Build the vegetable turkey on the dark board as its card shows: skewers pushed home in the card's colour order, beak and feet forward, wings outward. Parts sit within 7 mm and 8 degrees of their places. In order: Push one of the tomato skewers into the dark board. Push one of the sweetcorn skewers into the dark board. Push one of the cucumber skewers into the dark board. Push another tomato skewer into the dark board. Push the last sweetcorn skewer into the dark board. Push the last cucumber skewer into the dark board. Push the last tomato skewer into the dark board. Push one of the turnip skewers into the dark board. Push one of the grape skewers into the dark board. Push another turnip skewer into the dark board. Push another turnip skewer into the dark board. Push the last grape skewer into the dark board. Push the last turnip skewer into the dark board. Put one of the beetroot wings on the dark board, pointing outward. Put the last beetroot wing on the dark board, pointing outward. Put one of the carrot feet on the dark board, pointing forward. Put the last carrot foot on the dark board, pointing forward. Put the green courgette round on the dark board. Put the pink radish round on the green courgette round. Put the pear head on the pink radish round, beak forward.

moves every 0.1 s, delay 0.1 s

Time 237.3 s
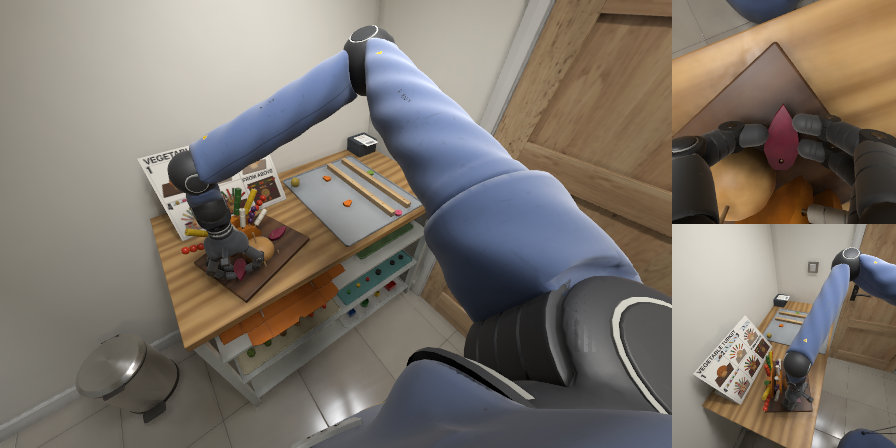C543 R424656364500600500403500476028t500472658i515518661m485527660e516526399

R500504498
R500504498
R500504498
R500504498
R500498499
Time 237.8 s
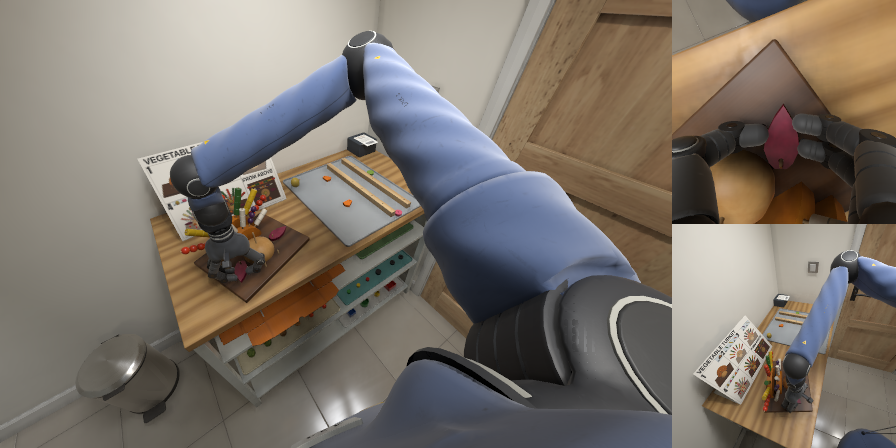C543 R424659364500600500403500476028t500472658i515518660m485526660e516528400

hold
R500499498
hold
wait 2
Rt500504499i500495498
Rt500502499i500498499m500499499
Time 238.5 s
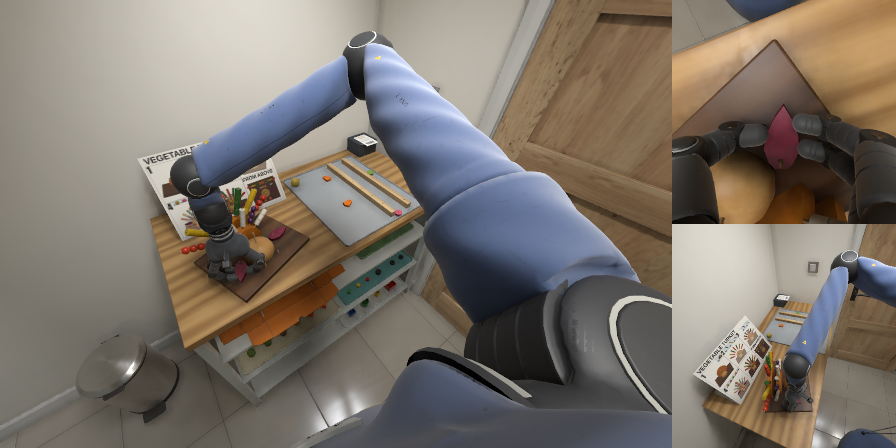C543 R424658364500600500403500476028t500472658i515518660m485526660e516528400

Rt500499500i500501500m500501500
Rt500498500i500502500m500502500
Rt500497500i500504500m500503500
Rt500496500i500505500m500504500
Rt500495500i500513500m500506500
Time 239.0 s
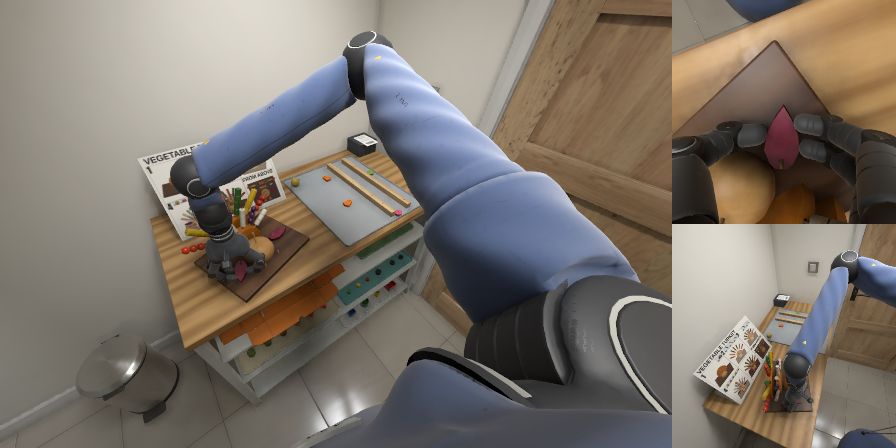C543 R424658364500600500403500476033t500469658i515520660m485529660e516528400

Rt500498500i500511500m500504500
Ri500508500
R498499498i500505500
R496499497
R494499495m500499500
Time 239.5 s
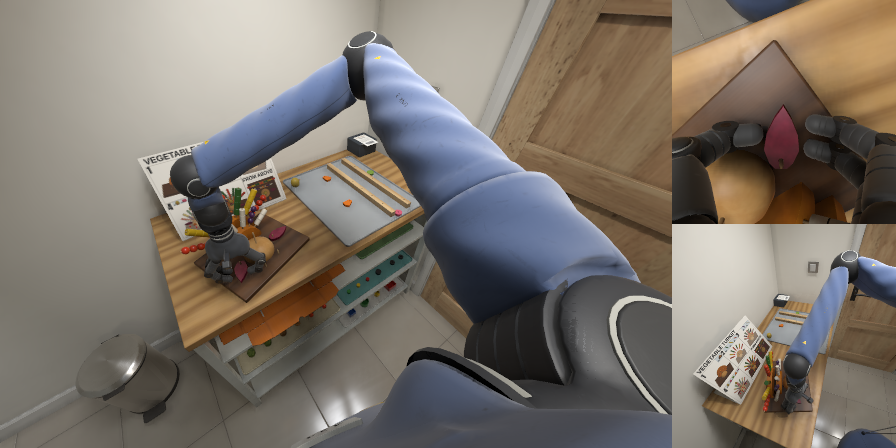C543 R424658364500600500403500476045t500466658i515533660m485534660e516528400

R492499493i500501500
R489499492
R488499492
R488499492i500499500
R488499492
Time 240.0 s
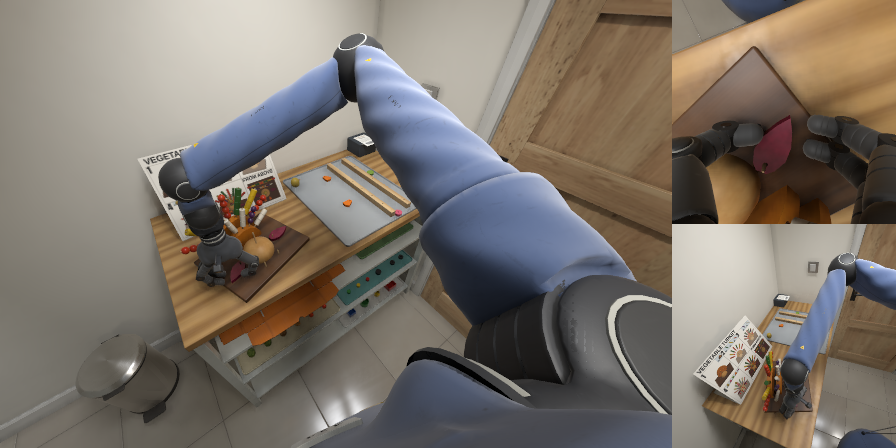C543 R419658361500600500403500476045t500466658i515534660m485533660e510529398

R489499492
R491499493i500499500
R494499495e494498498
R496499496e495499498
hold
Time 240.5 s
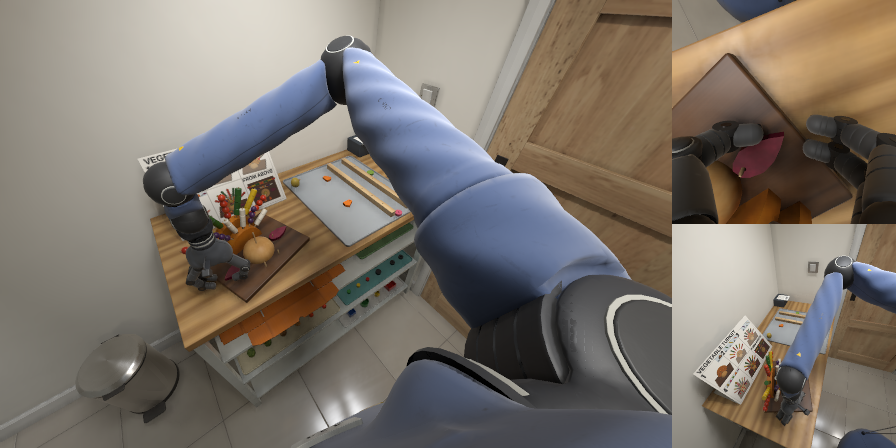C543 R414658358500600500403500476044t500466658i515533660m485533660e505529397

R499499499
hold
hold
R500494498
R501488498
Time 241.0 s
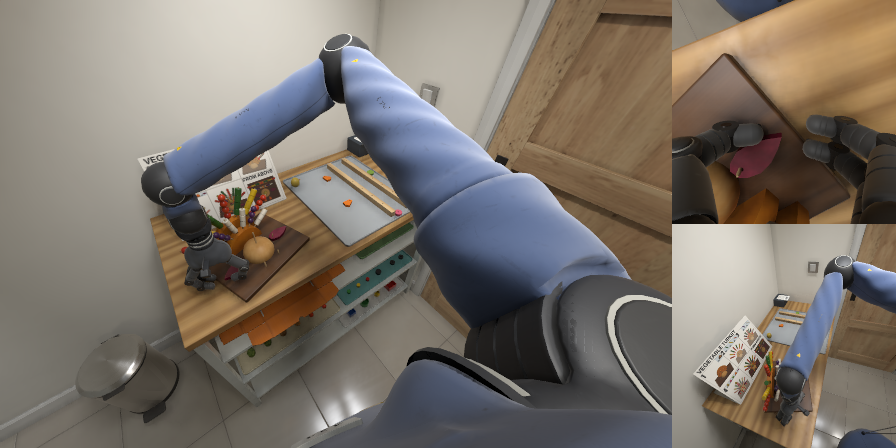C543 R414658358500600500403500476044t500466658i515533660m485533660e504528397

R504481498
R509477499t500503500i500496500m500496500
R520476502500502500500i500499500m500499500
R531478505500504499500t500503500i500497500m500497500e533486506
R540482508500505499500i500499500e541487507
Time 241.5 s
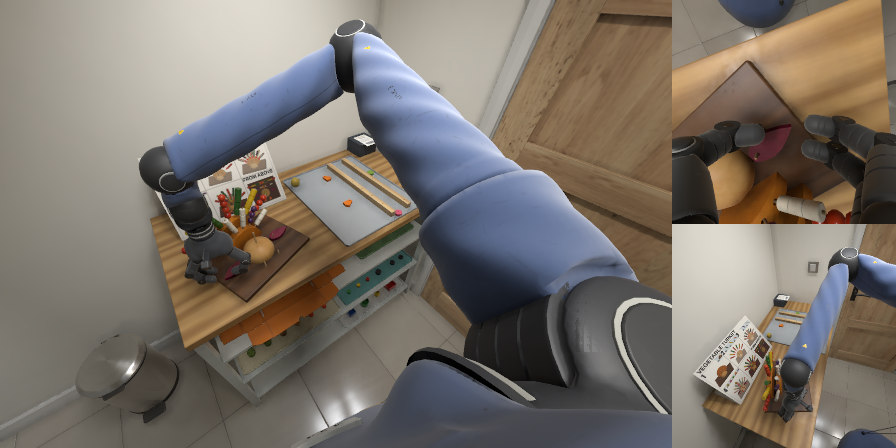C543 R419649358499600501403499477040t500468658i515531660m485531660e511523398

R545485510499506499500i500498500e547492507
R545488515499506499500t500501500e552495507
R543491520500506500500t500500501e550498504
R540494526500506499500t500500501e549500503
R537496531500506499500t500499500e549503502
